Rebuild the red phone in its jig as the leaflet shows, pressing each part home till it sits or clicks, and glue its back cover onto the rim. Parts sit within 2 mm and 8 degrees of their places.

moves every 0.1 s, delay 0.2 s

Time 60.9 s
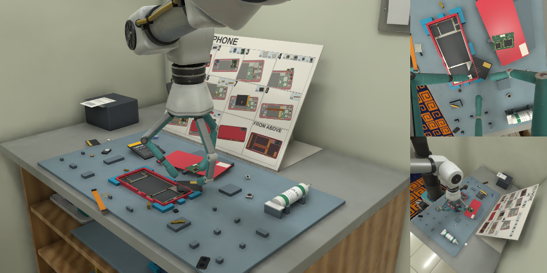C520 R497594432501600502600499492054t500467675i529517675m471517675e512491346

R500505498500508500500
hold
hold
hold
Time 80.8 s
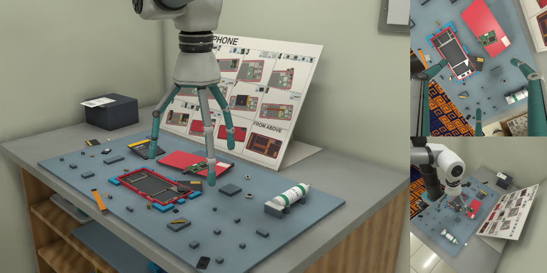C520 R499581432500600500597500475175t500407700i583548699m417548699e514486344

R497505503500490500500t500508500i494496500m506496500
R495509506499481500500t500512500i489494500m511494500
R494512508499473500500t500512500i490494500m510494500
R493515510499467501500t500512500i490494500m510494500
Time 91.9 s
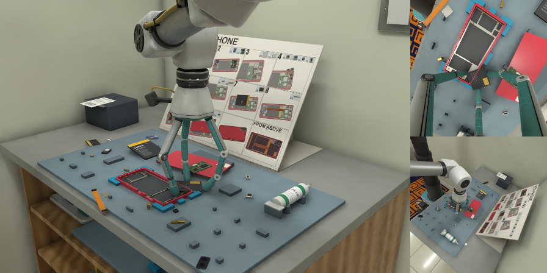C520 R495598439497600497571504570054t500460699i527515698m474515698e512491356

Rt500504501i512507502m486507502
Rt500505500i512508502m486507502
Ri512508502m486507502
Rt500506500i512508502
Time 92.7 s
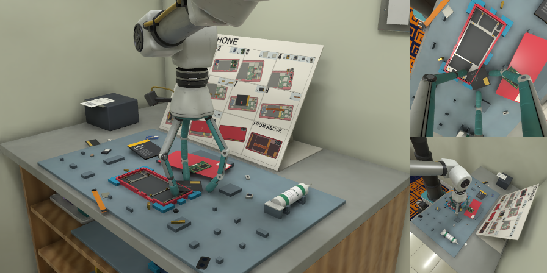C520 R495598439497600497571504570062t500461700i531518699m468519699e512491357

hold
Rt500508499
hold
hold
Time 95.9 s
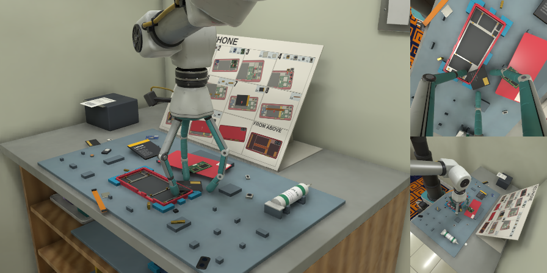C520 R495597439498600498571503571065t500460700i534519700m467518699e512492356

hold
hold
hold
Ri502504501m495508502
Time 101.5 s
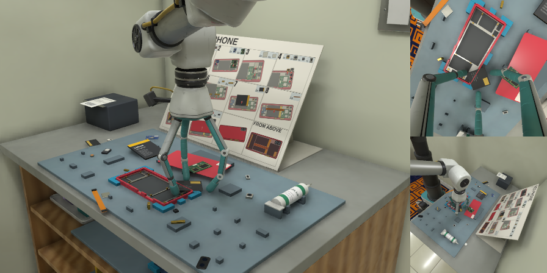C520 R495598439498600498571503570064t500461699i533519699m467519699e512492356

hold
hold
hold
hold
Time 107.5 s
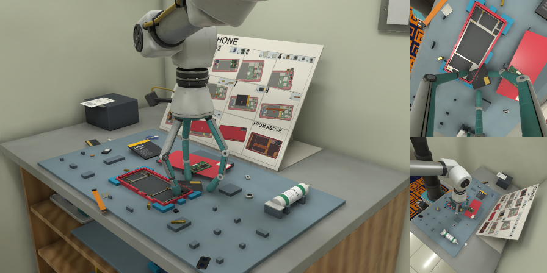C520 R496598439498600497571504570057t500463699i528517699m470519699e512492357

Ri510505503m499508503
Rt500516498
Ri511506503m498508503
Ri512507502m497509502
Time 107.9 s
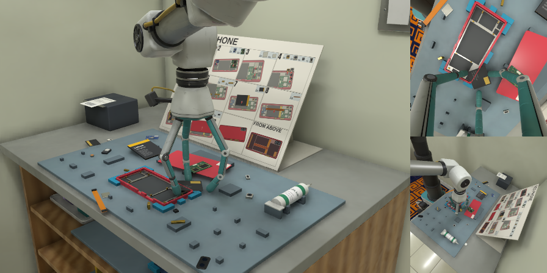C520 R496598439498600497571504570057t500463700i528516699m470519699e512492357

Ri513507503
Rm496509502
Ri514508503
Rt500515498i515508503m495509502
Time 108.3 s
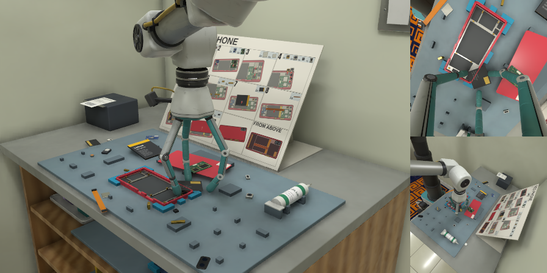C520 R496598439498600497571504570057t500463700i529517699m470519699e512492357

Ri516509503
Rm494509502
Ri517509503
Ri518510502m493509502
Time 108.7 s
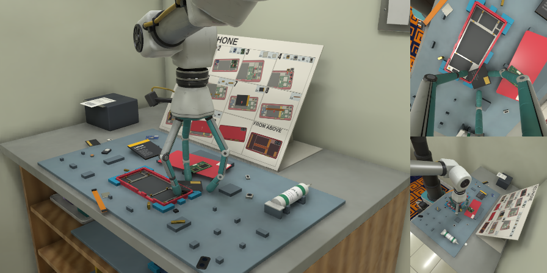C520 R496598439498600497571504570057t500464700i529517699m470519699e512492357

Rt500514498i519510502
Ri519510502m492509502
Ri519510502
hold
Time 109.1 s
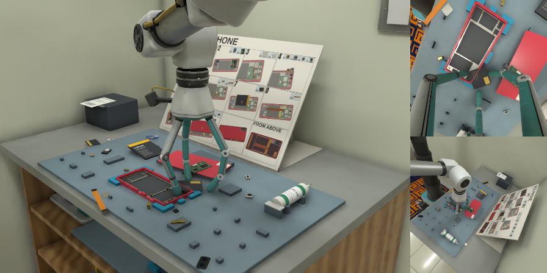C520 R496598439498600497571504570059t500464699i530518699m470519699e512492357

Ri518510503m491509502
Rt500513498i518509503
Rm490509502
hold
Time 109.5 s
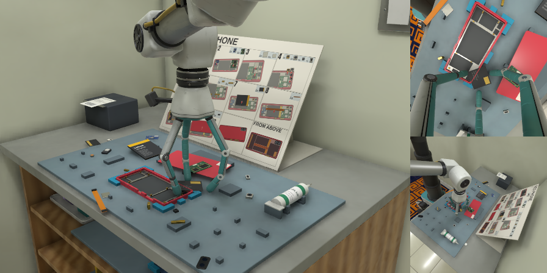C520 R496598439498600497571504570060t500464699i532519699m470519699e512492357

Rm489509503
hold
Rm488509503
Rt500512498
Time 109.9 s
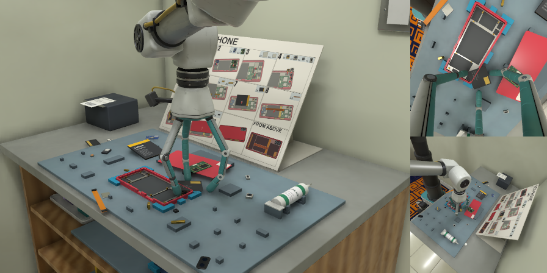C520 R496598439498600497571504570060t500463699i532519699m470519699e512492356

hold
Rm487509503
Ri518509504
Rt500512499m486509503
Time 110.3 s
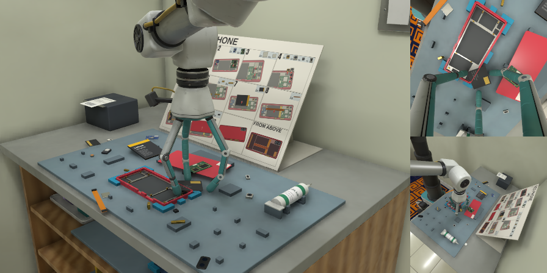C520 R496598439498600497571503570060t500463699i532518699m470518699e512492356

Ri518510504m486510503
hold
Rm485511502
hold
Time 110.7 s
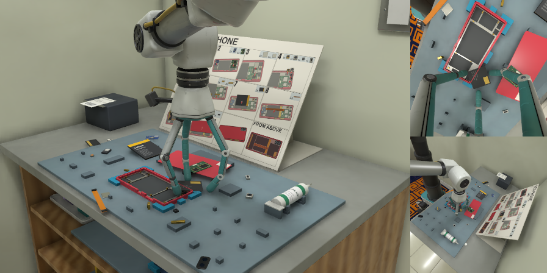C520 R496597439498600498571503571060t500463699i532518699m469518699e512491356

hold
Ri518511503m485511503
hold
hold
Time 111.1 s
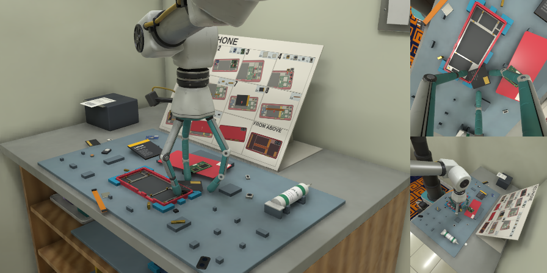C520 R496597439498600498571503571061t500463700i532518700m468519699e513491356

Rm485510502
hold
hold
Ri519511502
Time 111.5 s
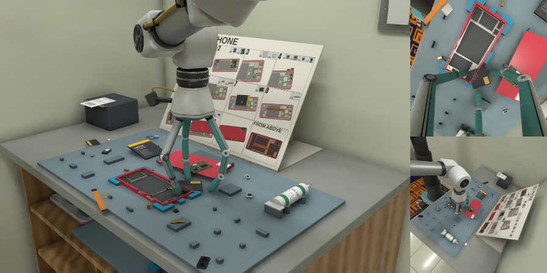C520 R496597439498600498571503571061t500463700i532518700m468519699e512491356

hold
Ri519512502
hold
hold
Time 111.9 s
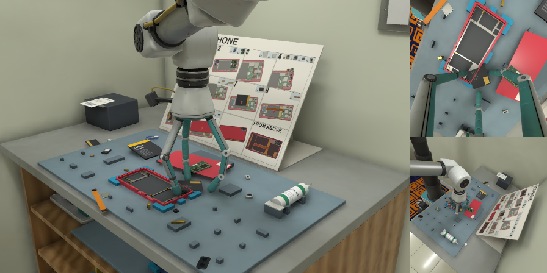C520 R496597439498600498571503571061t500463700i532518699m468519699e512491356

hold
hold
Rm484510502
hold
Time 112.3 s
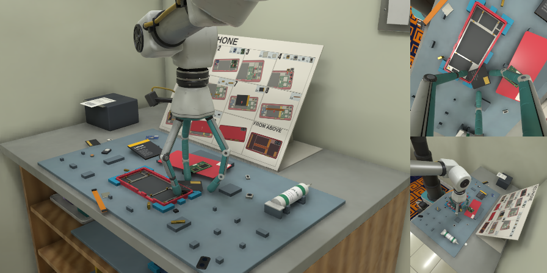C520 R496597439498600498571503571061t500463700i532518699m468519699e512491356

hold
Ri520512502
hold
hold
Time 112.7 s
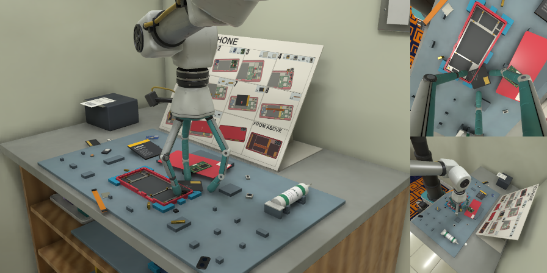C520 R496597439498600498571503571061t500463700i532518699m468519699e512491356

hold
hold
Rm484509502
Ri520513502
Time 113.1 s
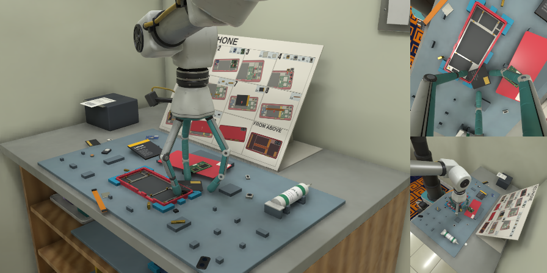C520 R496598439498600498571503571061t500463700i532518699m468519699e512491356

hold
hold
Rm483509502
hold
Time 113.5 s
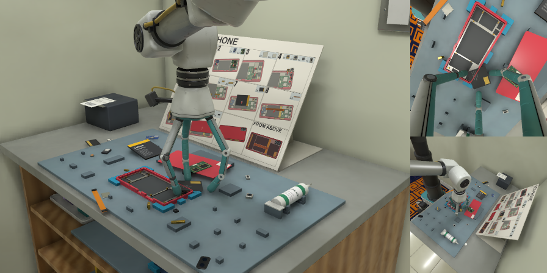C520 R496598439498600498571503571061t500463700i532518699m468519699e512491356

hold
Rt500511498
hold
Ri521513503
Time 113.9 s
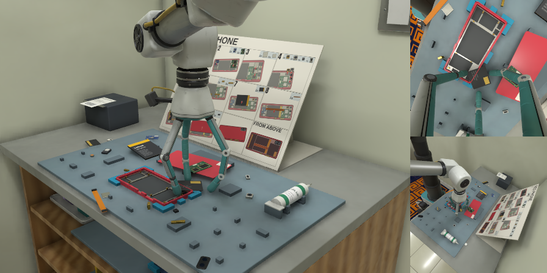C520 R496598439498600498571503571061t500463700i532518699m468519699e512491356

Rm483509503
hold
hold
Rt500511499
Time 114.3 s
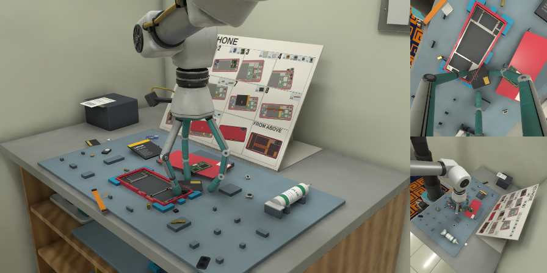C520 R496598439498600498571503571061t500463699i532518699m468519699e512492356

Ri521514503
hold
hold
hold
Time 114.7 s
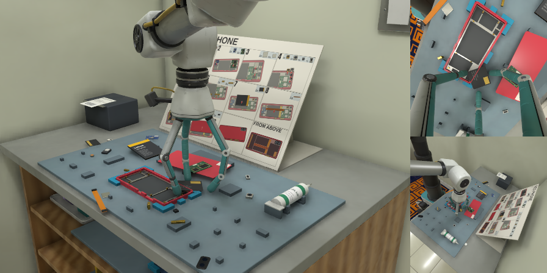C520 R496598439498600498571503571061t500463699i532518699m468519699e512492356

hold
Ri522514502
hold
hold
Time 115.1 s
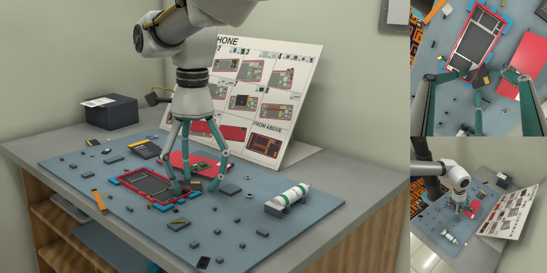C520 R496598439498600498571503571061t500463699i532518699m468519699e512492356

Rm482509502
Rm482509503
Ri522515503
hold
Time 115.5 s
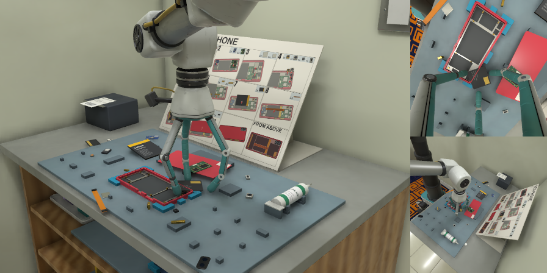C520 R496598439498600498571503571061t500463699i532518699m468519699e512492356

hold
hold
Rt500511499
hold
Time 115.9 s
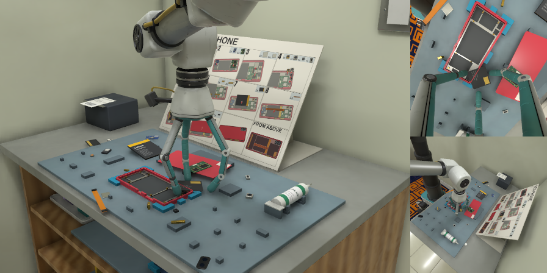C520 R496598439498600498571503571061t500463699i532518699m468519699e512492356

Ri523515502
hold
hold
hold
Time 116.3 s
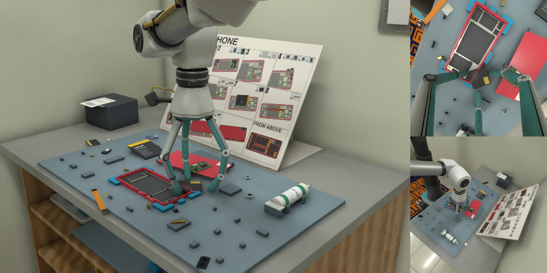C520 R496597439498600498571503571062t500463699i532519699m468519699e512491356

R499512502
R498510500m481509502
R497507499t500511499i519513502
R497503498i518511502
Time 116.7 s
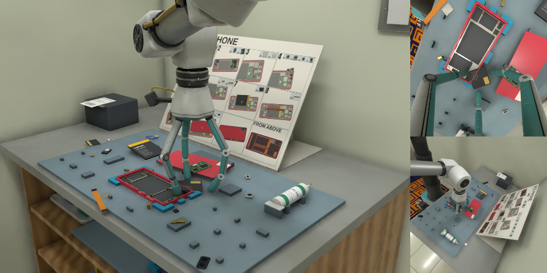C520 R496597439498600498570503571064t500463700i535521699m468519700e512491356

R498498499i517509502
R498493500t500505499i508503501m494501501
R497490501499497500500t500501500i494494499m508495499
R496489502500493500500t500499500i496496498m508497498e503492506
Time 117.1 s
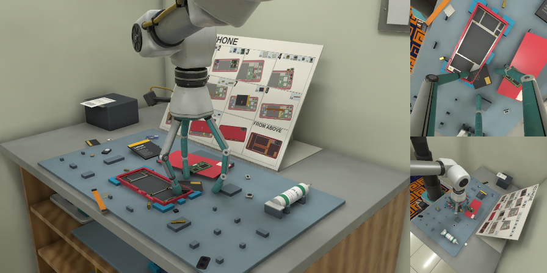C520 R495597438498600498571503571079t500467700i545528702m455525701e513491355

R494492502500488500500i494496499m508496499
R493496503500485500500i493496499m508495499
R491499503500482501500i490494500m510494500
R491500503500481501500i489494500m505498500
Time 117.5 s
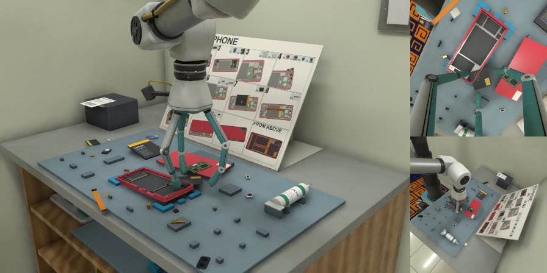C520 R495594439498600498565503576068t500465700i540523700m465520700e513489355

R492500503500480501500i496497500m504498500
R492501503500480500500i495497500
R492501504500480500500t500510498i489494497m513493497
R491501504500480500500t500523494i474485492m529485491
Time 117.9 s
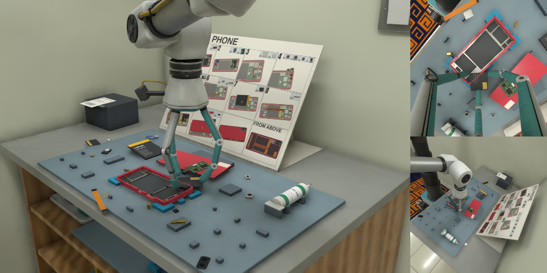C520 R493594440497600497546504589055t500466700i529517700m470516700e514489357

R490500504500480501500t500532489i464479484m544478482
R487500504500480501500t500492502i510506503m506504499
R484500504500480502500m504506500
R483500505500480502500t500481506i524513508m507511501
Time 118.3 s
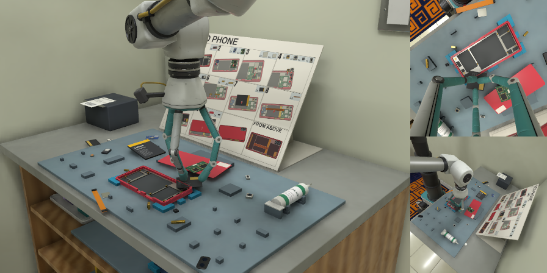C520 R493594441499600497526504597014t500492692i499501690m470506699e514488359

R487500506500480501500m512504500e500497512
R488501505500480501500m517503498
R487500505500479502500m521501497
R486500504500479502500m525501496
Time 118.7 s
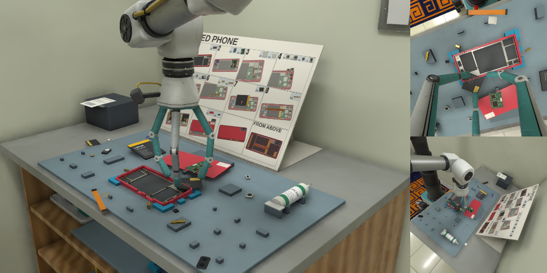C520 R489594442499600496504504600056t500470699i525515699m458513701e514488362

R490500503500480501500m513500498
R493501502500481501500m498500501
R494501502500484501500m493500502
R495501502500487501500
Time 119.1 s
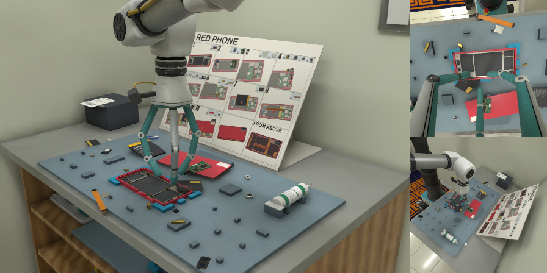C520 R486594443498600495481504598044t500470699i526515699m481516698e513487365

hold
Rm499500500
hold
hold
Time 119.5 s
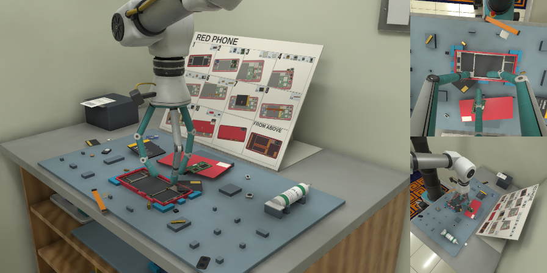C520 R484594444497600495467504594047t500470699i526515699m475515700e513487366

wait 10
R498504500
R498507500
R498510500
R499510499
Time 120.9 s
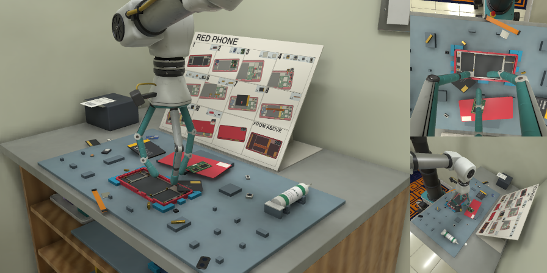C520 R484594444497600495467504594047t500470699i526515699m474515700e513487366

R499510499
R500509499
R500508500
R501509500
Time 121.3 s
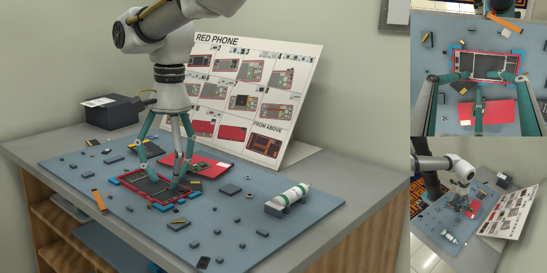C520 R484597444497600495467504594047t500470699i526515699m474515700e513489367

R503510500
R504511500
R505513499i499499500m501499500
R505513499501499500500t500504500i492496499m507496499
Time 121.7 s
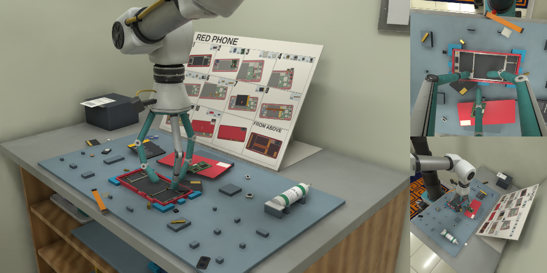C520 R485597444498600494467505594047t500470699i526515699m475515699e513489367

R505514499t500510499i486492497m513492497
Rt500515497i480489494m519489494
R505513499t500513498i490494497m515490496
Rt500496504i514508504m489506503
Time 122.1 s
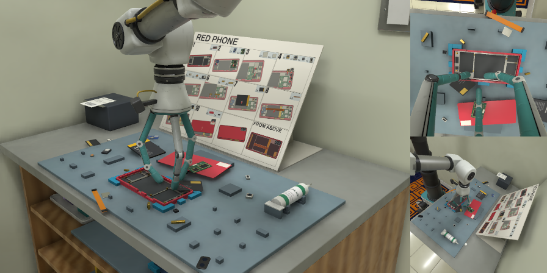C520 R485598444498600494468505594031t500472697i516509697m482511698e512489368

Rt500494504m487507503
Rt500493505m486507503
Rt500493504i509506502m489506502
Ri508505502m490506502
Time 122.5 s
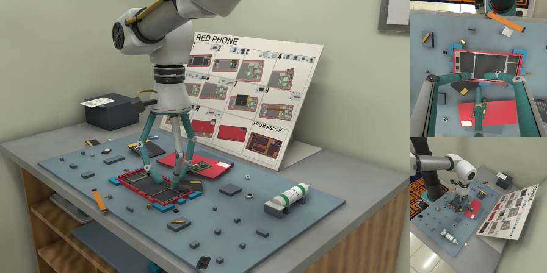C520 R485597444498600493468506594038t500473698i521511698m478513698e512489368

Rt500493504i506505502
Ri505504501
Rt500493503m494504502
Rt500492503
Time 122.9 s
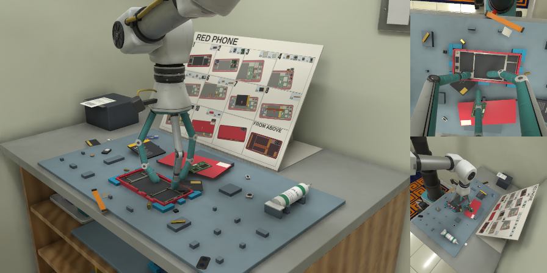C520 R485597444498600493467506594048t500472699i527515700m472516699e512489368

Ri501501501m496503502
Rm497503502
Rt500492502i499500500m498503501
Ri499500500
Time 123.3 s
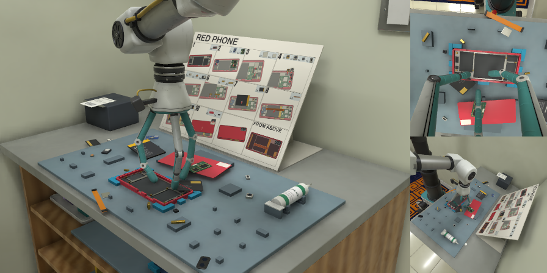C520 R485597445498600494467506594051t500471700i529517700m471516700e512489368

Rt500492502i498500500m499503501
hold
Ri497500500m500504501
hold
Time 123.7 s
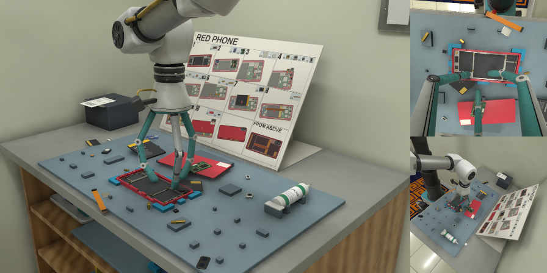C520 R485597445498600494468505594051t500470699i529516700m471515700e512489368

Ri497500500m501504501
Ri497499500
Ri497499500m502504501
Ri497499500
